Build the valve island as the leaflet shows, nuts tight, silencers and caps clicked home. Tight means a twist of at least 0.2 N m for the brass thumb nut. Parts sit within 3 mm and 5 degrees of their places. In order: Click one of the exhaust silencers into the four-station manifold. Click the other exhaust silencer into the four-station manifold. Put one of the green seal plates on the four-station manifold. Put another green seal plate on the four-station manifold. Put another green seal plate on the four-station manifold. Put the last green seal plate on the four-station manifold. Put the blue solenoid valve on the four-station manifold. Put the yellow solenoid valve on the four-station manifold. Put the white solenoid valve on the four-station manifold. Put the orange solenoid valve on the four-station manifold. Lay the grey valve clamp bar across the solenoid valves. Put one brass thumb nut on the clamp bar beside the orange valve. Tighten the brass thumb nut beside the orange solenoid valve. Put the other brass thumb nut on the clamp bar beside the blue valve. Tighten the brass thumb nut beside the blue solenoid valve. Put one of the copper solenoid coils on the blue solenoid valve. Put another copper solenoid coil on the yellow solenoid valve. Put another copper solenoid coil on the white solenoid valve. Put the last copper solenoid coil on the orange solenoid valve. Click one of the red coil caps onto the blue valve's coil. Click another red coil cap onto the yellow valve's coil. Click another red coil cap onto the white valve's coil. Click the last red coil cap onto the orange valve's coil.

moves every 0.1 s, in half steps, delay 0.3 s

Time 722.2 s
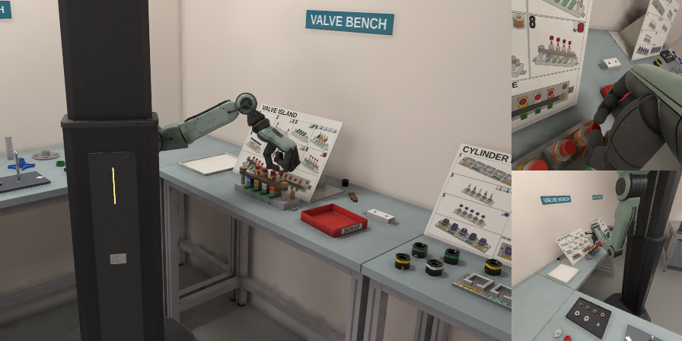C517 R524638671501600501595499469004t522539629i525569631m508554576r487551567e413610666

R500504500
R500504500
R500504500
hold
R498502500
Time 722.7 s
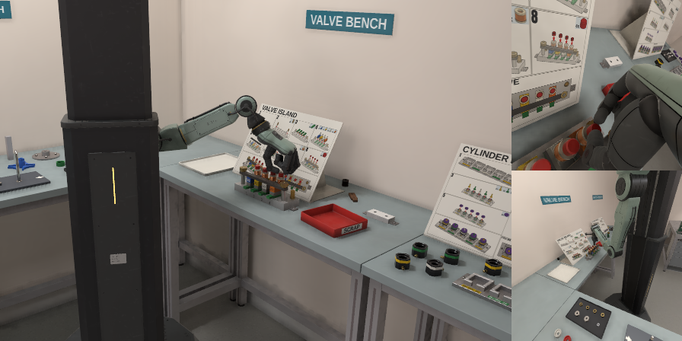C517 R524640671501600501595499469004t522539629i525569631m508554576r487551567e412610666

hold
hold
R500508500
R500514500
R500518500t502506498i501494497
R500524500500500502500
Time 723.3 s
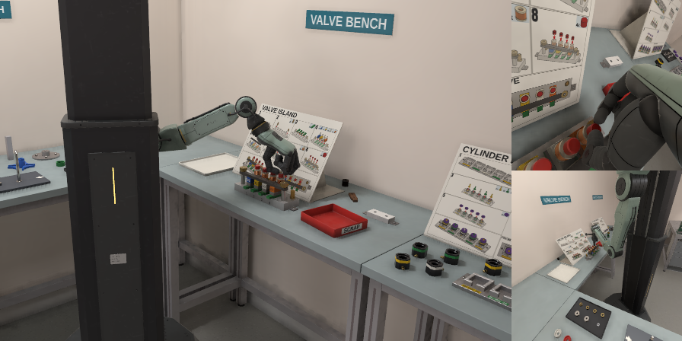C517 R524640671502600501595499469004t522538629i525569631m508554576r487551567e412611666

hold
R498520500t501507498
hold
hold
R498512500t500503499i500497499
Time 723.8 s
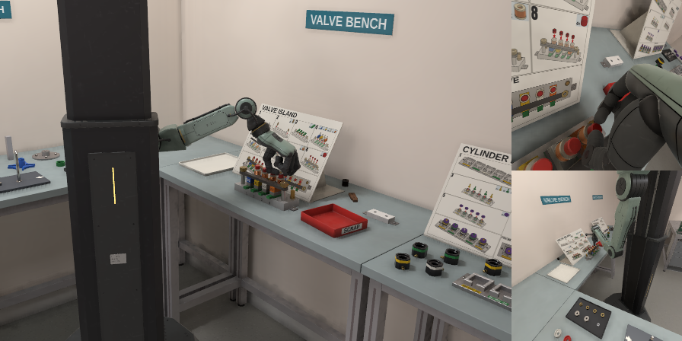C517 R524641671502600502595499469004t522538628i525569630m508554576r487551567e412611665

R498504500t500500501i500499500
R498500500t500499500i500501500
R498498500t500498500
R498496500i500501500
R500494500t500498500i500501500
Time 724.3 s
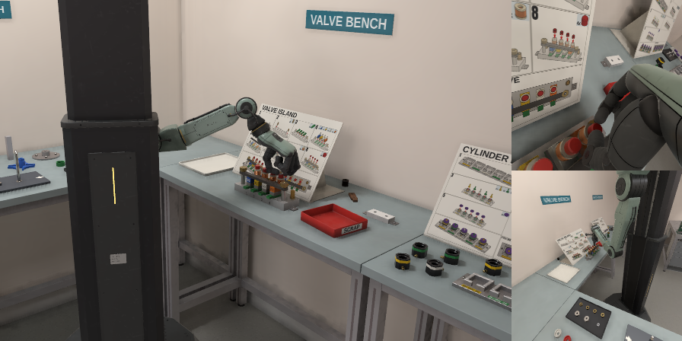C517 R524641671501600502595500469005t522538628i525569630m508554576r487551567e412611665

Rt500495500i499505499m500500501r500500501
Ri499508500m500499506r500498506
Rt501498501m500498509r500497508
Rt501501501m500499509r500498508
R500498500t500499500i499504500m500500507r500499506
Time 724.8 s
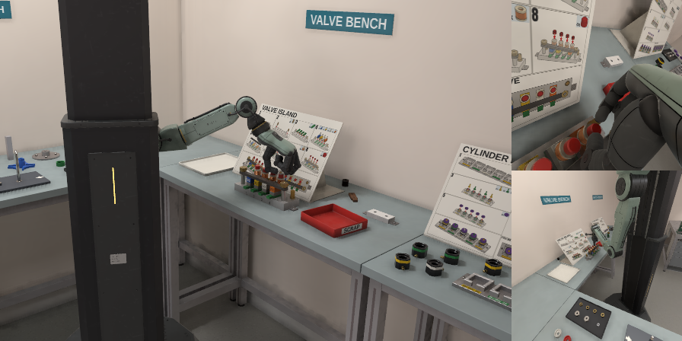C517 R524640671501600501595500469013t522532628i524576630m508553578r487551569e412610665

R498484498t500495500i499506500r500500504
R497468497t500494500i499506500m500500502
R492452491m500500501r500500501
R485442487i500502500
R482436483
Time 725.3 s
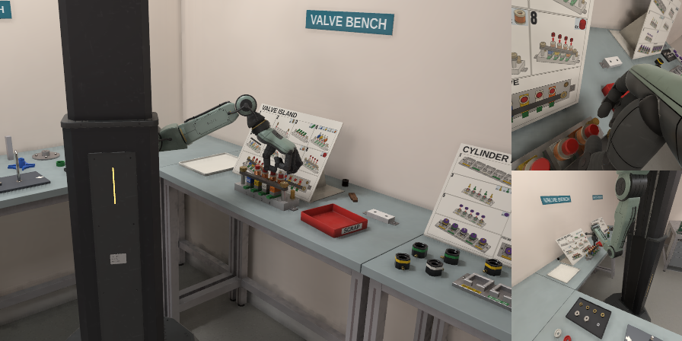C517 R524637671501600501595499469021t522528628i523584630m508552589r487548579e413610666

R482436483
R484446485
R487460488
R494480493
R500494498
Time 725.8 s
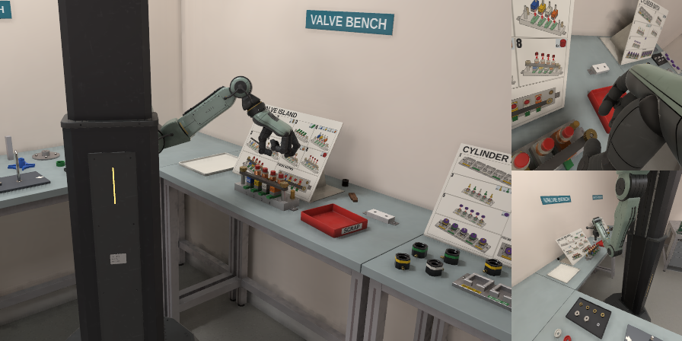C517 R519621667502600501595499469024t522526629i523586630m508552589r487548579e416610665

hold
hold
hold
hold
hold
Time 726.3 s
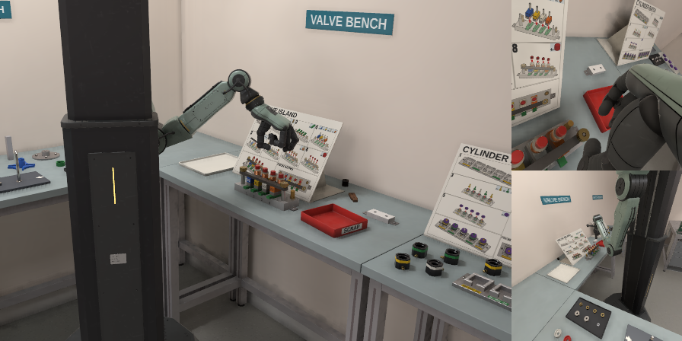C517 R518618666501600501595500469024t522526629i523586630m508552589r487548579e417609665

hold
hold
hold
hold
hold
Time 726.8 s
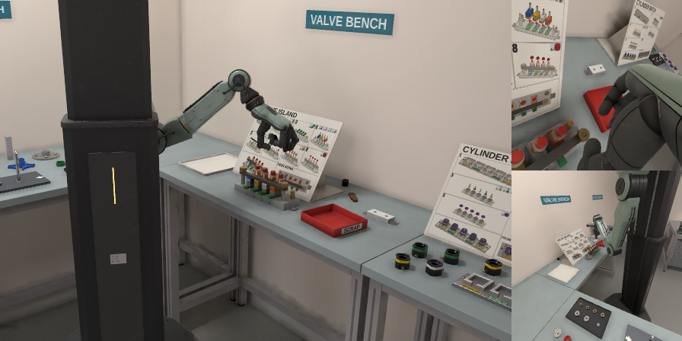C517 R518618666501600501595500469024t522526629i523586630m508552589r487548579e417609665

hold
